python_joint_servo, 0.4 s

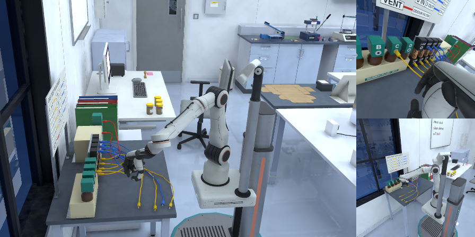R joints -38 3 110 -64 76 94, 555 209 113, 18 11 -98, 57 -82 1, 5, tips 24 48 154, 25 86 157, 9 61 105, -14 57 93, -30 55 85. Torso joints 347. Base. Camera 560 1735 1109, -14 -91 -40, -99 13 4
arm.servo_j([-0.661, 0.055, 1.919, -1.122, 1.331, 1.643])
arm.gripper.move(0.005)
arm.move_thumb(0.024, 0.048, 0.154)
arm.move_index(0.025, 0.086, 0.157)
arm.move_middle(0.009, 0.061, 0.105)
arm.move_ring(-0.014, 0.057, 0.093)
arm.move_little(-0.030, 0.055, 0.085)
torso.move(0.347)
base.move(0.000, 0.000, 0.000)

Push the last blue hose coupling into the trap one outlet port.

arm.servo_j([-0.704, -0.122, 2.164, -1.068, 1.107, 1.559])
arm.move_thumb(0.024, 0.048, 0.155)
arm.move_index(0.025, 0.086, 0.156)
arm.move_little(-0.031, 0.056, 0.084)
